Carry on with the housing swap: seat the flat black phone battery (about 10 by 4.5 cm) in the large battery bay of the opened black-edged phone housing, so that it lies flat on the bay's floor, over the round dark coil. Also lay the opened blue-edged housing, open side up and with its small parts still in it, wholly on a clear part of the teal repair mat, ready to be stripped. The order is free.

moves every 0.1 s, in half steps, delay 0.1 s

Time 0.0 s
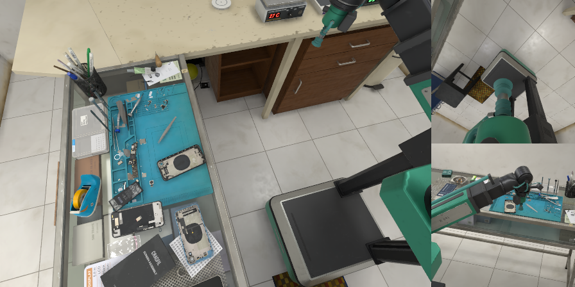C564 R571588365486599495539510591040e592550350

hold
R485506489502496501500
R464516475503492502500
R440524459502488504500
R427530451504484505500
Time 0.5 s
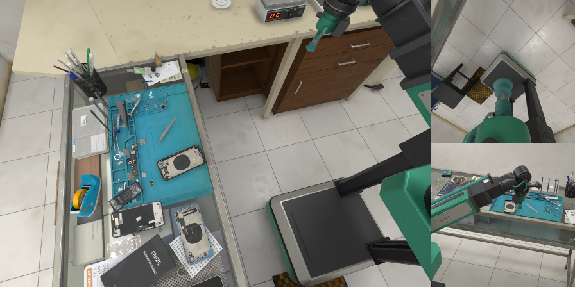C564 R564591361485599496534509594040e587553346

R417536443506482506500
R416536441506482506500
R415536440506480506500
R417534443506480506500
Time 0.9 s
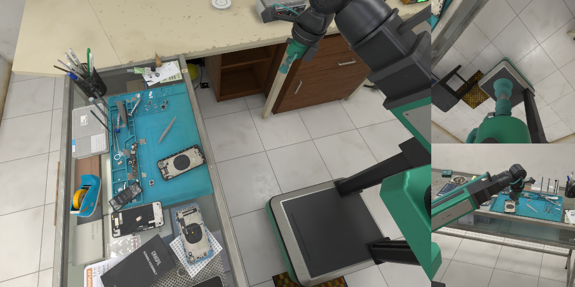C564 R544600347482598498518505598040e574559335

R415536442506482506500
R415536442505482507500
R415536442506482506500
R415534442506482506500
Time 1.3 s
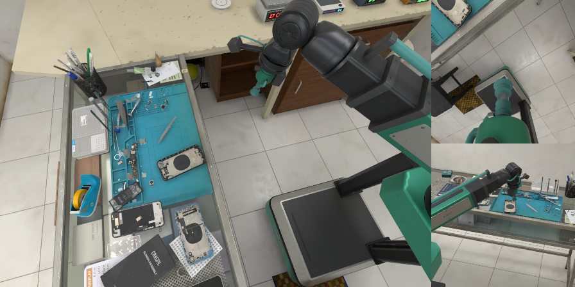C564 R526608334478598500505501600040e559566324

R414536441506482506500
R415536442506480506500
R415536442507480504500
R417534443507482504500
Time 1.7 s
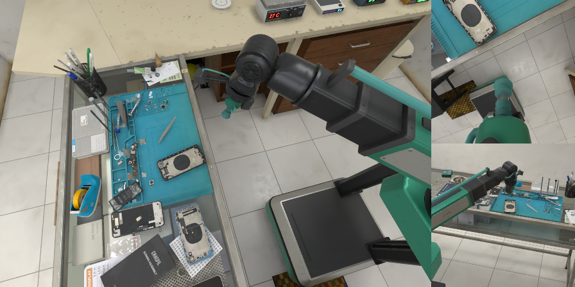C564 R510614323476597501492497600040e544573314

R417534443506482506500
R415536442506482506500
R415536442507482504500
R414538441507482504500
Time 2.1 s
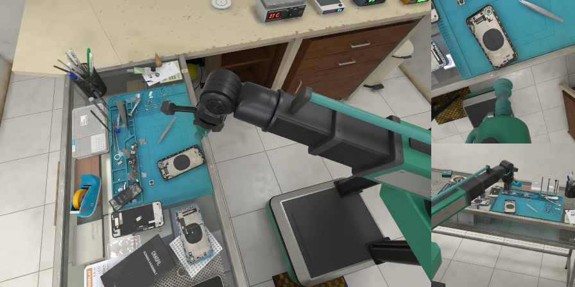C564 R492622311472596503479491597040e529579303

R415536442507482504500
R414536441506480506500
R415536442506480506500
R415538442507482504500
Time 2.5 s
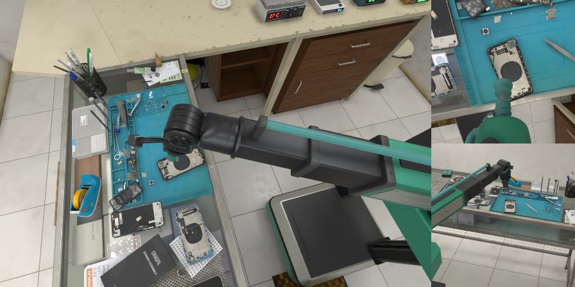C564 R473630299469595504466485593040e513586293

R415538442505482503500
R417536443505482503500
R424534447503484502500
R435530453502486504500
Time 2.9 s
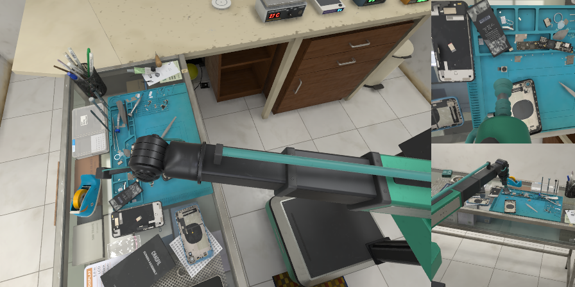C564 R456638287467594503455481587040e497593283

R444526461502486504500
R459520472502490501500
R475510483500494500500
R488504493
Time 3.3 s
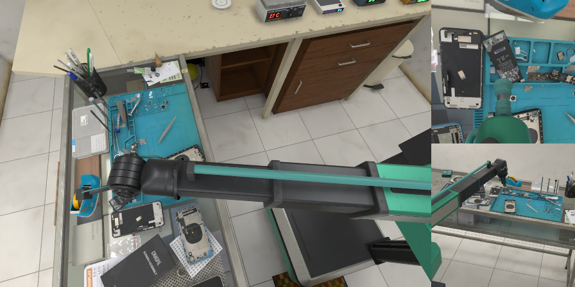C564 R446642281466594502449479583040e488597278

hold
hold
R500502500
R495514501500500488500
R486526504500500477500
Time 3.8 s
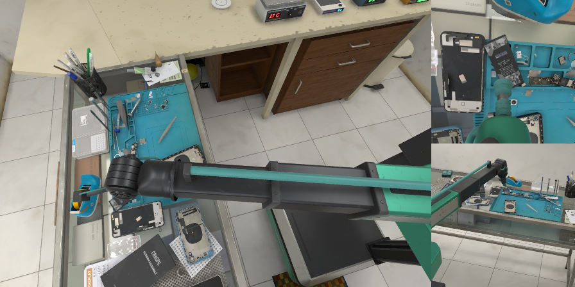C564 R445644281471596502447482583040e486598278

R479534504499500469500
R481534505499500469460
R484536504498500471500
R486538504497500473500
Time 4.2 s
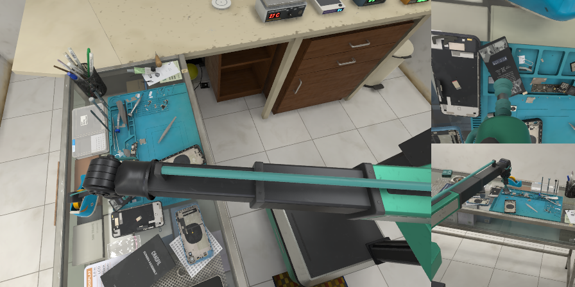C564 R442651281489599501445494583040e472602280

R492534502498500480500
R497528501500500488500
R500516500501500494500
hold
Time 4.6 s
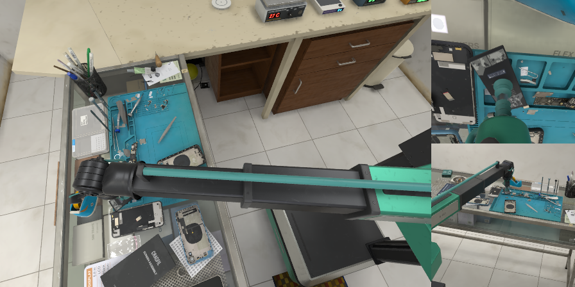C564 R440656282500600500445500583000e465607280

hold
R500488500
R503468502499500502500
R519442511500504512500
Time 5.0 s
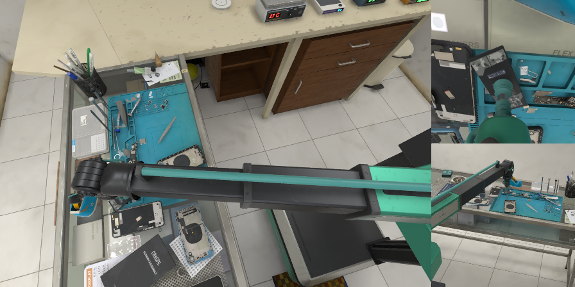C564 R441653282500600500445500583000e466604280

R539432525501508522500
R563442538504512530500
R579466547503516532500
R588484552501518526500
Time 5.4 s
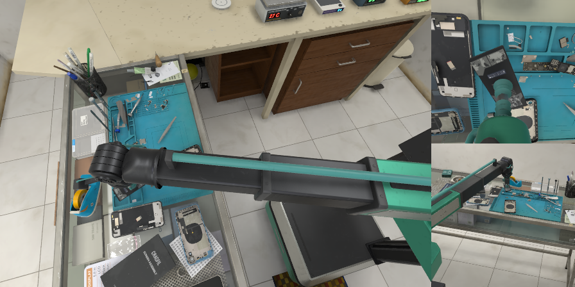C564 R453642289481598502453489588000e487595285

R590496556498518515500
R585508553497516494500
R578518549494516474500
R566520542494514467500
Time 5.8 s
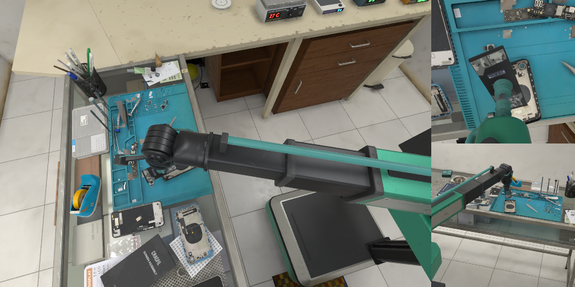C564 R471643300483598503464491593000e504596295

R559520538496512468500
R537516524498508480500
R516514509
R503510502501500498500
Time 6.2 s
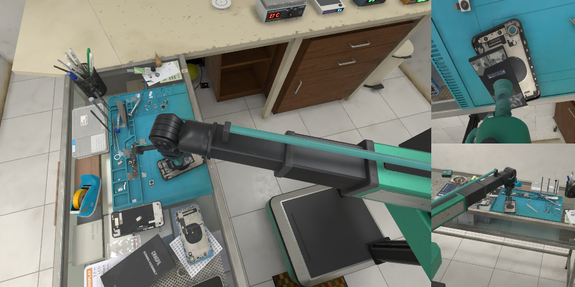C564 R480647306498600501470499595000e505598300

hold
R500500500
hold
R500502500
R503514502
R507528504
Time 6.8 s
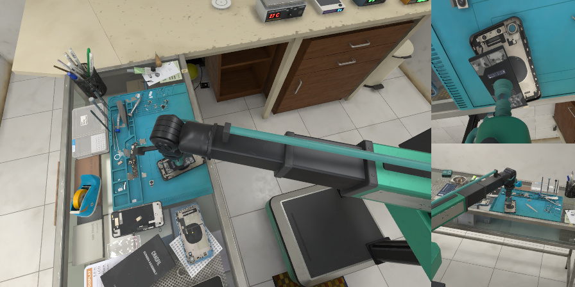C564 R480648306498600501469498595000e505600300

R507534504
R505532503
R502524501
R500520500
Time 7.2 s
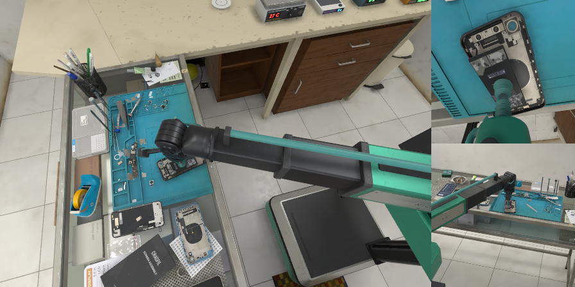C564 R481655307498600501469498595000e506606301

hold
R500504500499500497530
hold
R500500500500500500500
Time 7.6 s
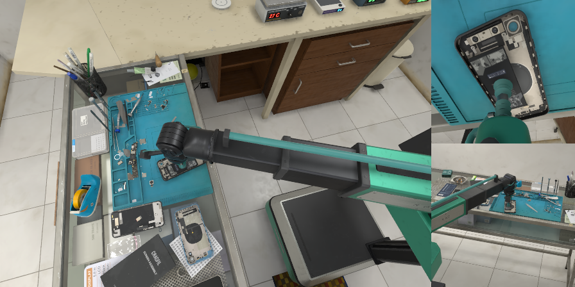C564 R481657307499600501469499595000e506607301

hold
hold
hold
hold
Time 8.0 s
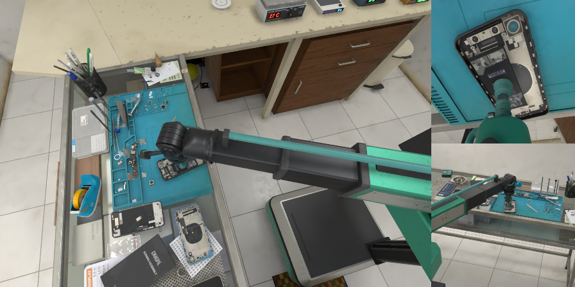C564 R481656307499600501469499595040e506607301

hold
R500502500499500497460
R500504500500500493500
hold
R500500500
R500496500
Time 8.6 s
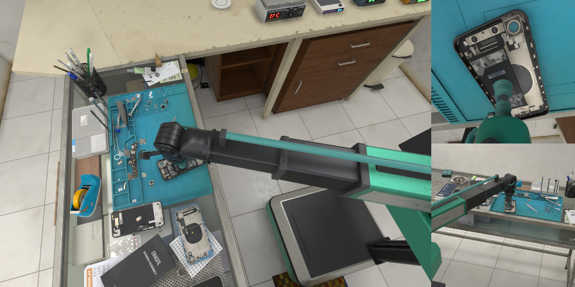C564 R481657307502600501469500595000e505607301

R502494501
hold
R503500502
R502504501
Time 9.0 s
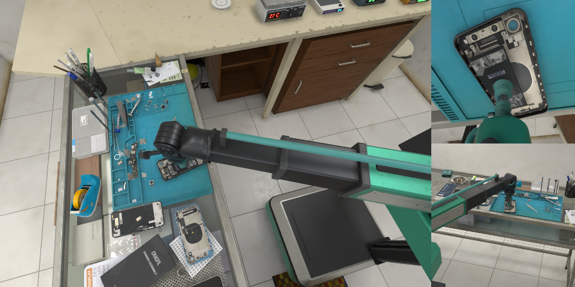C564 R481656307502600501469500595000e505607301

R500506500
R500504500
R500502500500500500530
hold
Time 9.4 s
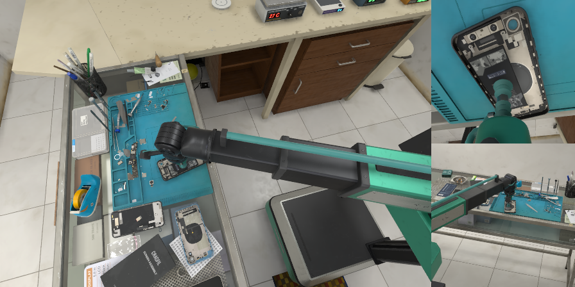C564 R482657307502600501469500595000e505607301

hold
hold
hold
hold
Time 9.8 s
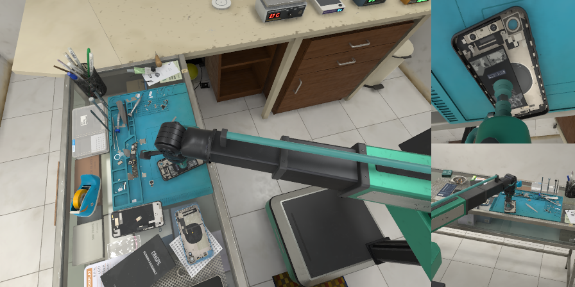C564 R482657307502600501469500595040e505607301

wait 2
R500476504500500507500
R497452514502500517500
R490450538504504525500
R481464561506508529500
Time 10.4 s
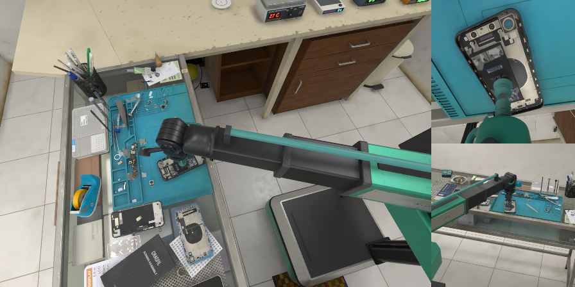C564 R481651309494600502470496595040e509601304

R476476578506510526500
R475486585503512518500
R475508585498512499500
R475528580493510480500
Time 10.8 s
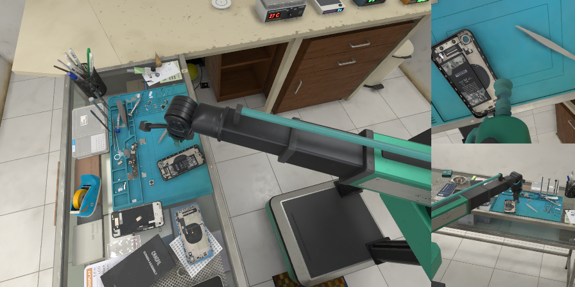C564 R476647328480598506479490597040e509600317

R476540569492508474500
R484540553493506475500
R491538532495504481500
R496536516497502489500
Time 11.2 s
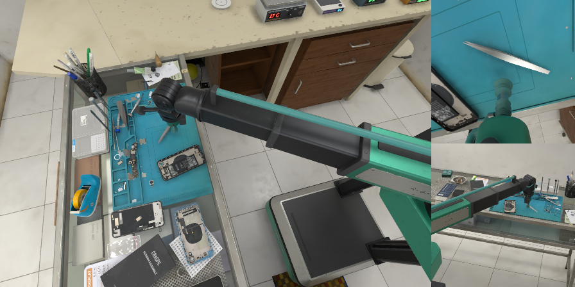C564 R472654339496600501483498598040e496606330

R492522507499502495500
R483506506499500497500
R476500509
R476500509
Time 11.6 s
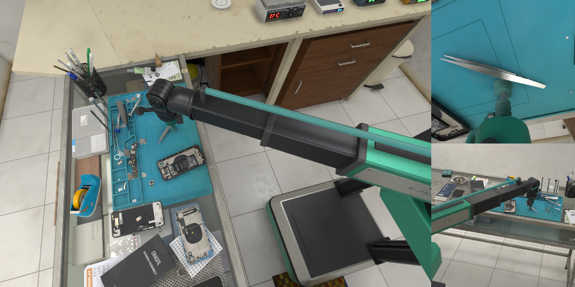C564 R469658341500600500483500599040e492608333

R478500510
R479500509
R487500506
hold
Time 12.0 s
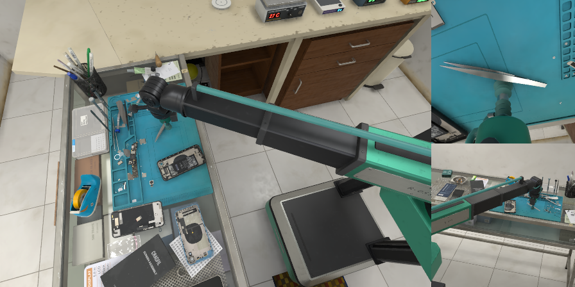C564 R465658343500600500483500599040e488609334

hold
hold
R498472499501496503500
R500444496500492504500
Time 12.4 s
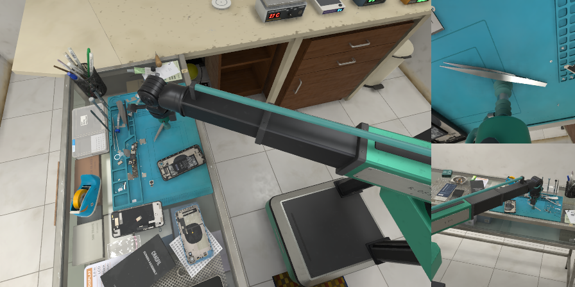C564 R464656343499600500482500598040e488607334

R509428475499486506500
R520434454500480507500
R527456428501478510500
R534482411501480510500
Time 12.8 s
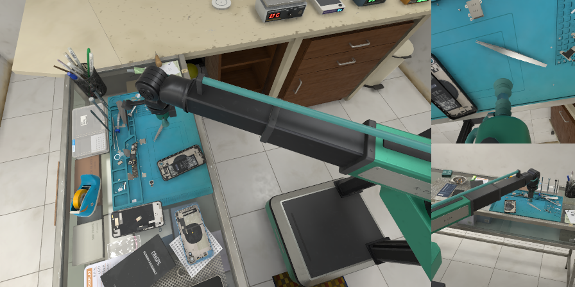C564 R469643332493600500468498595040e495595326

R536496401500482509500
R535500403500482507500
R536500405500482507500
R538500402502480508500
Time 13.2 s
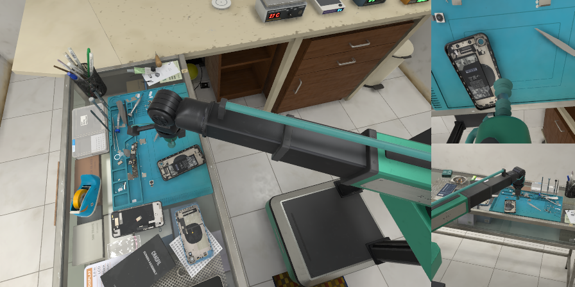C564 R477643311487599499455495589040e506595307

R537500404501482510500
R535500403501482510500
R535500403502482508500
R537500404502482508500
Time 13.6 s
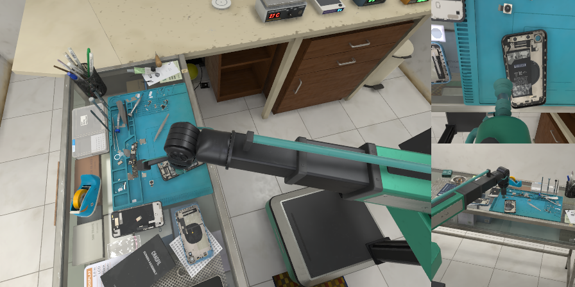C564 R483643292481598499445491583040e517596289

R537500404502482508500
R537500404502482508500
R537500404502482508500
R536500405502482508500
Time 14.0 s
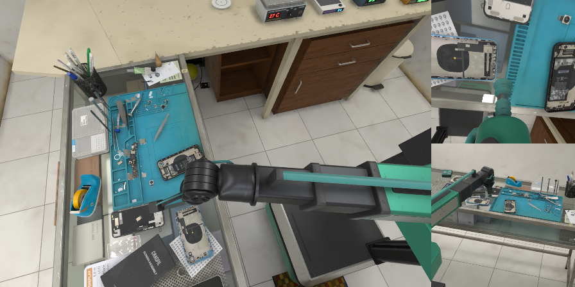C564 R492643269475597498434484574040e528596272

R532500417503484506500
R526500427503486506500
R519500446501490505500
R516500461500492504500
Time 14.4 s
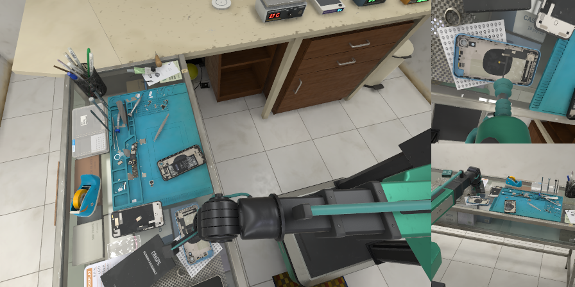C564 R497643256471596498429480568040e536597259

R507500479
hold
R500500500
hold
R500504500501500498500
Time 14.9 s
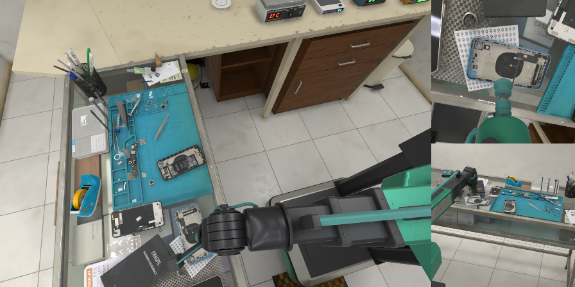C564 R498643253470595497428480566040e537597257

R493522500502500485500
R487544499502500471460
R482558499504500465500
R484560500504500465500
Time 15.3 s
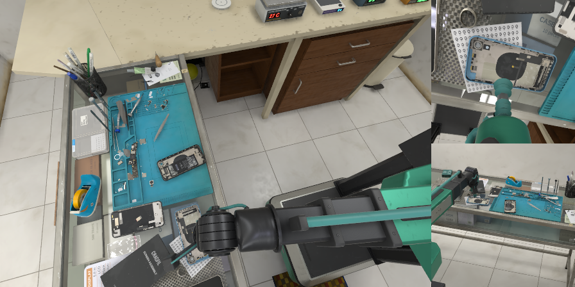C564 R496651253487599499425491566040e527602256

R491550500503500474500
R497538501502500485500
R500520500
hold
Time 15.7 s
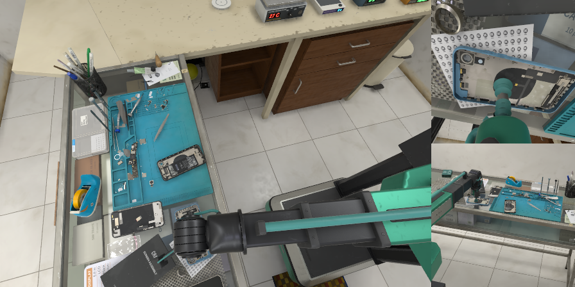C564 R495658253500600500425500566000e519609255

hold
R500488500
R498468503
R492448526500506500500
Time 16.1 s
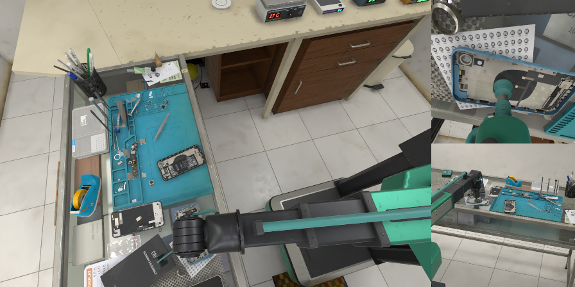C564 R494657253500600500425500566000e519606255

R485440554500514500500
R478460579500520500500
R471484594500522500500
R468496604500524500500
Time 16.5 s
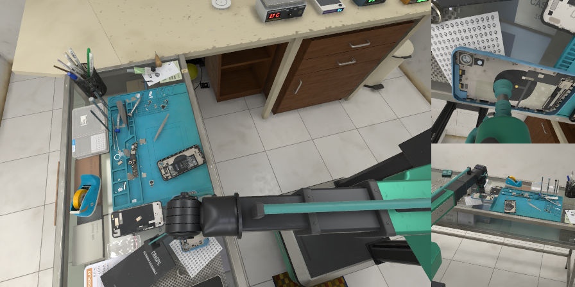C564 R491647266500600500432500574000e515599269

R469498607500526500500
R471500603500526500500
R470500605500524500500
R470500605502524501500
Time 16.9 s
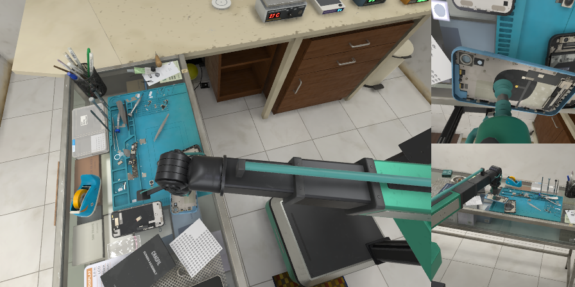C564 R484647288500600499447501585000e508599288

R470500605503526499500
R470500605501526498500
R469500602500524500500
R470502600502524501500
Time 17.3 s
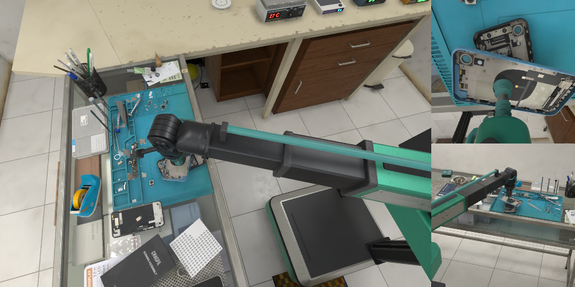C564 R478647311501600499464501593000e501599308

R472506597502524501500
R474512589500522500500
R479516573500518500500
R489516544
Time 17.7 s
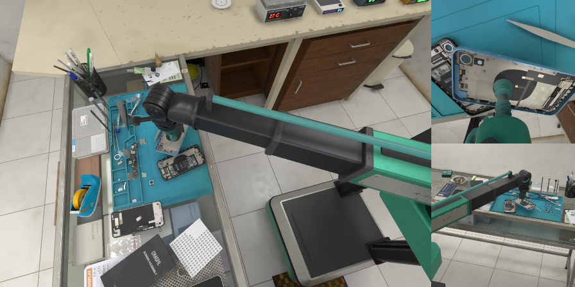C564 R472650333500600500482500598000e495601325

R496512516
R499506502
hold
hold
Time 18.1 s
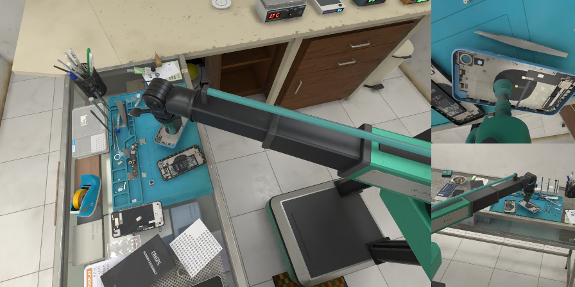C564 R471652335500600500483500598000e495603327

R501512498500502500500
R501522498
R500526500
R500524500
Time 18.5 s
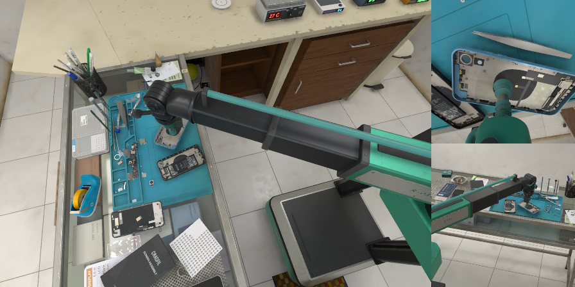C564 R471655335500600500483500599000e495606326

R500520500
R498512499
R498506499
R500504500500500500530
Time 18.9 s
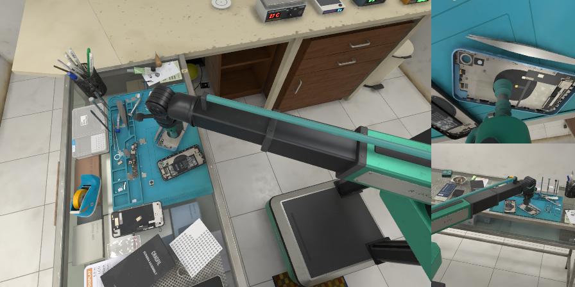C564 R471658335500600500484500599000e495608326

hold
hold
hold
hold
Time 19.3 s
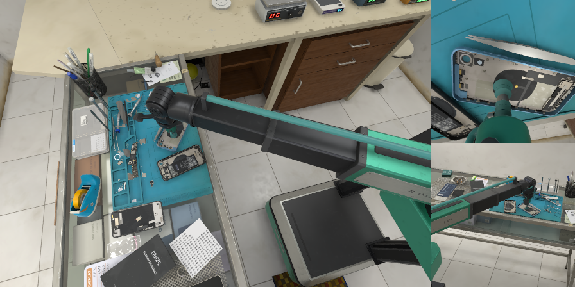C564 R471658335500600500484500599040e495609326

R500500500
hold
hold
R503472499501500505500
R506442497503500511500
